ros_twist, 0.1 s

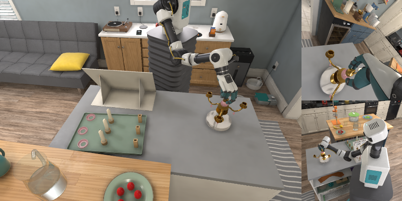R 597 -387 186, -1 -1 -100, 91 -41 0, 31, tips 15 23 125, 24 69 125, 6 69 125, -10 41 61, -21 39 55. Base. Camera 753 -1138 798, -50 54 -68, 75 66 -3

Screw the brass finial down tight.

twist: {linear: {x: 0.006, y: -0.003, z: 0.000}, angular: {x: 0.01, y: -0.01, z: 2.01}}
gripper: {position: 0.031}
thumb: {thumb_x: 0.000, thumb_y: 0.000, thumb_z: 0.000}
index: {index_x: 0.000, index_y: 0.000, index_z: 0.000}
middle: {middle_x: 0.000, middle_y: 0.000, middle_z: 0.000}
ring: {ring_x: 0.000, ring_y: -0.005, ring_z: 0.010}
little: {little_x: -0.003, little_y: -0.007, little_z: 0.010}
cmd_vel: {linear: {x: 0.000, y: 0.000}, angular: {z: 0.00}}
